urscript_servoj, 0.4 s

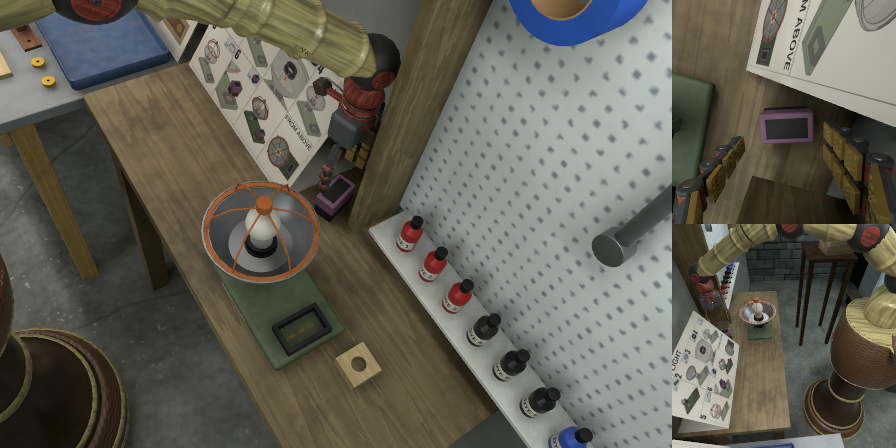R joints -8 54 19 51 0 57 59, 803 108 1025, -1 -1 -100, 78 62 -1, 88. Torso joints 418. Base. Camera 514 -492 1896, 25 47 -85, 96 -22 15
servoj([-0.1380, 0.9508, 0.3241, 0.8860, -0.0027, 0.9877, 1.0361])
rq_move(85)
set_torso([0.418])
set_base([0.000, 0.000, 0.0000])

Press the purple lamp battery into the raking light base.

servoj([-0.1369, 0.9644, 0.3235, 0.8765, 0.0025, 0.9792, 1.0234])
set_base([0.000, 0.000, -0.0001])
